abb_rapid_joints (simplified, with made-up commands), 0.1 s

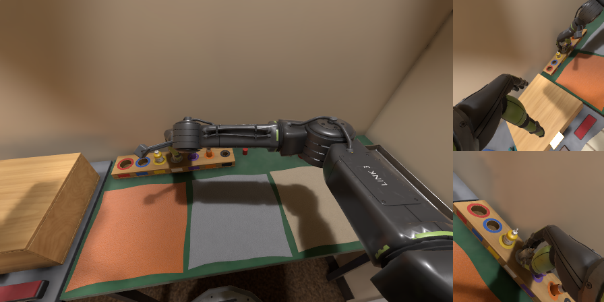R joints 82 10 -90 90 39 -66 72, 545 100 52, 16 10 -98, 93 32 18, 15, tips 15 30 124, 24 60 126, 6 60 125, -10 43 56, -22 42 51. L joints 108 93 -58 104 106 -102 -2, 319 451 312, -1 0 -100, -94 34 1, 96, tips 15 12 123, 21 -106 124, 4 -106 125, -13 -107 122, -28 -104 102. Torso joints 319. Base. Head -8 45. Camera 102 -8 490, 70 -10 -71, -14 -99 0
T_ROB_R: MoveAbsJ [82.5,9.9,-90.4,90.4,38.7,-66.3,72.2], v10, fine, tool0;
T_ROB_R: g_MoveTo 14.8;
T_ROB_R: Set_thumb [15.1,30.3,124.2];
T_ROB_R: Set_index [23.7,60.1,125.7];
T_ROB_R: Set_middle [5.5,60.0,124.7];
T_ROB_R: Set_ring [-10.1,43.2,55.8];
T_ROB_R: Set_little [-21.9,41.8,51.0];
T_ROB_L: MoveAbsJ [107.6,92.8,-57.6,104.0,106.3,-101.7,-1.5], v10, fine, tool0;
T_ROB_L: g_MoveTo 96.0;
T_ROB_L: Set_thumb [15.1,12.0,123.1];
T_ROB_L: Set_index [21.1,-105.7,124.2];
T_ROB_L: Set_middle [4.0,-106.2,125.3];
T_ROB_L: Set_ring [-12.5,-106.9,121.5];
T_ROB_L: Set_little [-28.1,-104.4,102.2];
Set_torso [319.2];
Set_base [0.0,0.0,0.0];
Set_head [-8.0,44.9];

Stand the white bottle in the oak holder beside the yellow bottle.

T_ROB_R: g_MoveTo 0.3;
T_ROB_R: Set_thumb [16.5,39.3,122.2];
T_ROB_R: Set_index [22.5,54.4,124.1];
T_ROB_R: Set_middle [6.2,57.0,123.5];
T_ROB_R: Set_ring [-10.2,43.5,55.6];
T_ROB_R: Set_little [-21.4,41.5,51.5];
